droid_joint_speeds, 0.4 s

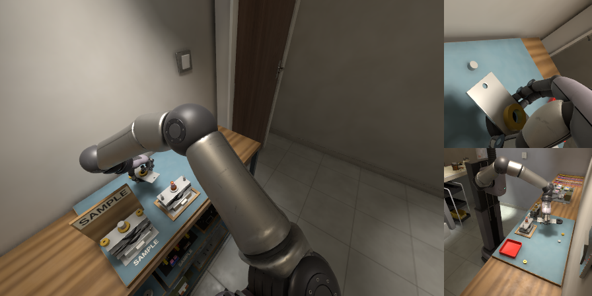R joints 126 6 35 79 106 73 -62, 582 -105 117, 0 0 -100, 43 -90 0, 49, tips 13 8 105, 20 70 105, 5 70 105, -8 35 47. Torso joints 764. Base. Camera 113 -58 583, 54 -51 -67, -69 -73 0

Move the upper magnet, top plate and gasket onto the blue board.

[-0.58, -0.27, -0.05, -0.72, 0.11, 0.17, 0.21, 0.57, 0.000, 0.000, 0.000, 0.000, 0.000, 0.000, 0.000, 0.000, 0.000, 0.000, 0.000, 0.000, 0.000, 0.000, 0.000, 0.000]
